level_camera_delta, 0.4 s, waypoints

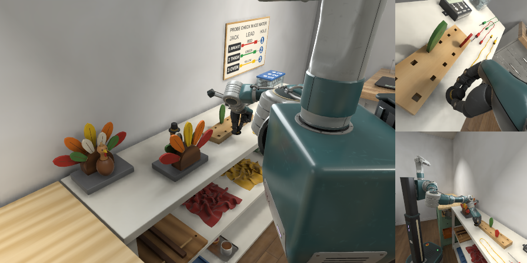R 169 554 1044, -1 100 0, 49 0 87, 18, tips 15 28 125, 24 61 126, 6 61 125, -9 40 59, -21 39 54. Base. Camera 619, 0 48 88, 100 0 0

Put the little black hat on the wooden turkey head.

R415434462499485500485t501512497i499493498m500496499r499501498l500501498
